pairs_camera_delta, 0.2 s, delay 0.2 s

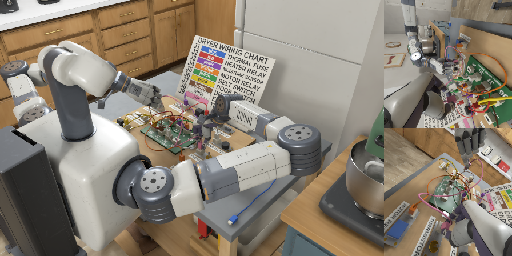R 35 60 1208, -2 86 51, -65 -40 65, 2, tips 15 36 124, 16 60 125, 7 45 63, -10 43 56, -22 42 51. L -124 -88 1247, 55 21 81, -71 -39 59, 4, tips 16 -33 124, 16 -60 126, 7 -44 66, -10 -42 58, -21 -41 53. Base. Camera 789, -2 -82 -57

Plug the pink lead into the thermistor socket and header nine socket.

R: position x=+2 y=+11 z=+4 rotation rx=-0.2 ry=+1.2 rz=+1.1 grip=-2 thumb thumb_x=+4 thumb_y=+31 thumb_z=-15 index index_x=+6 index_y=-30 index_z=-16 middle middle_x=-1 middle_y=+0 middle_z=-1 ring ring_x=+0 ring_y=-1 ring_z=+0 little little_x=+0 little_y=+0 little_z=+0 | L: position x=+1 y=+0 z=+1 rotation rx=-0.1 ry=-0.1 rz=+0.1 grip=-4 thumb thumb_x=+0 thumb_y=-6 thumb_z=-2 index index_x=+1 index_y=+6 index_z=-2 middle middle_x=+0 middle_y=+0 middle_z=+0 ring ring_x=+0 ring_y=+0 ring_z=-1 little little_x=+0 little_y=+0 little_z=+0 | base forward=+0 left=+0 turn_left=+0.0
